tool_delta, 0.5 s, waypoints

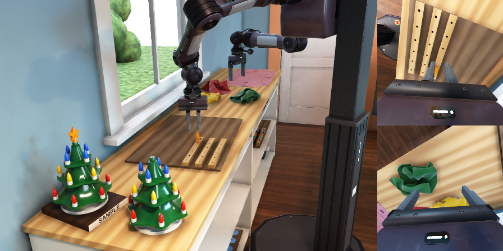R 251 461 1977, 0 100 0, -64 0 -77, 110. L 0 506 1335, 0 100 0, -100 0 7, 24. Base. Camera 626, -1 35 94, 100 4 0

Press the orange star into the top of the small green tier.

R500500500500500500500 L441490529500500524500 B500500500
